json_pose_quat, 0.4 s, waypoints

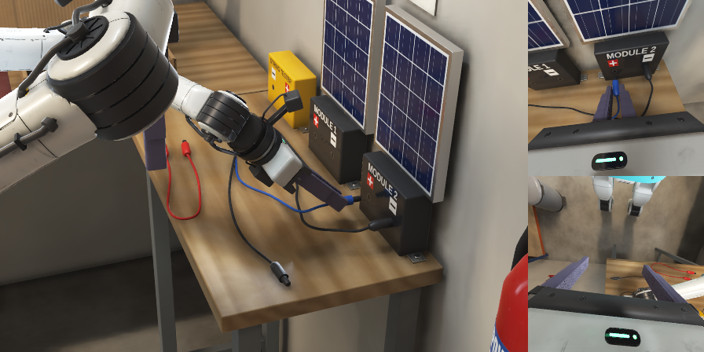R 373 3 285, 0 0 -100, 0 100 0, 128. L 686 138 54, 72 5 -69, 7 -100 0, 16. Camera 260 -918 767, 24 83 -51, 96 -27 1
{"right": {"position": [0.373, 0.003, 0.285], "rotation": [0.000, 0.000, 1.000, 0.000], "gripper": 0.128}, "left": {"position": [0.686, 0.138, 0.054], "rotation": [0.014, -0.920, -0.031, -0.392], "gripper": 0.016}}

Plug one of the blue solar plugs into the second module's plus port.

{"left": {"gripper": 0.000}}
